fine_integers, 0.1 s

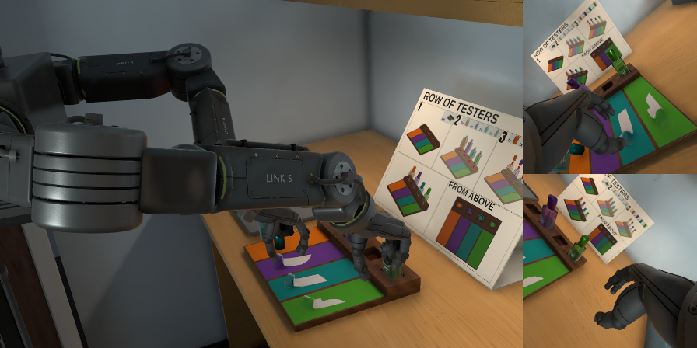R 588 -287 163, 0 0 -100, 95 32 0, 39, tips 12 13 104, 20 65 105, 5 65 105, -8 33 55, -18 33 50. L 493 -83 89, 2 -7 -100, -97 -24 0, 39, tips 13 -14 104, 20 -65 105, 5 -66 106, -8 -33 56, -18 -33 50. Base. Camera 344 -901 604, 13 91 -39, 97 -19 -12
58849,-28672,16273,18284,25521,67,3904,1208,1316,10416,2003,6463,10490,510,6497,10500,-791,3338,5531,-1756,3252,5008,49336,-8292,8898,24392,-19132,861,3904,1280,-1352,10447,1971,-6475,10548,518,-6557,10553,-824,-3338,5556,-1826,-3263,4963,0,0,0

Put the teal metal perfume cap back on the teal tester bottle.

58168,-25686,15567,16634,26650,78,3879,1219,1312,10417,2000,6407,10487,506,6440,10497,-794,3342,5482,-1711,3262,4975,49463,-7506,10996,24384,-19134,854,3907,1245,-1340,10477,1968,-6480,10546,532,-6576,10548,-827,-3330,5558,-1809,-3264,4966,10,3,-2
